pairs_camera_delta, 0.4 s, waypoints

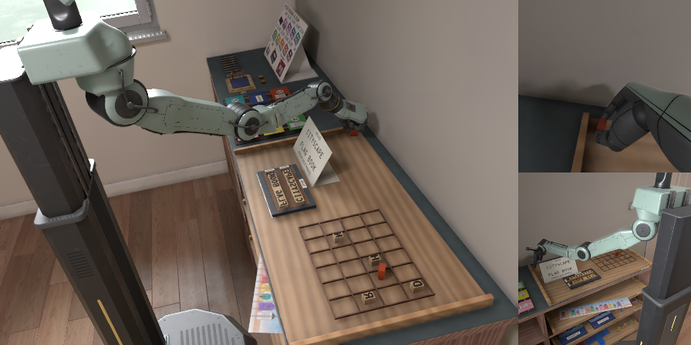R 363 -171 1729, 15 55 82, 99 -3 -16, 10, tips 19 36 148, 21 78 149, 8 52 84, -13 48 74. Base. Camera 1802, -12 -80 -58

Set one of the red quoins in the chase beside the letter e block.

position x=+0 y=-4 z=-2 grip=-10 thumb thumb_x=+1 thumb_y=+9 thumb_z=-3 index index_x=+1 index_y=-9 index_z=-3 middle middle_x=+0 middle_y=+0 middle_z=-6 ring ring_x=+0 ring_y=+1 ring_z=-4 | base forward=+0 left=+0 turn_left=+0.0
